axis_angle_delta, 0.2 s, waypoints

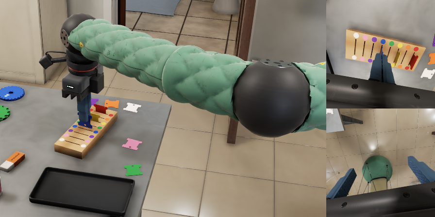R 610 -200 300, 0 0 -100, 0 -100 0, 110. L 907 145 61, 0 0 -100, -32 -95 0, 0. Camera 698 1195 772, 2 -84 -54, -100 -6 5

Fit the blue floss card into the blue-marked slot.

right position: 0.0 0.0 0.0; rotation: -0.64 -0.77 -0.04 0.1
left position: 0.0 0.0 -0.3; rotation: -0.73 -0.60 0.34 0.1
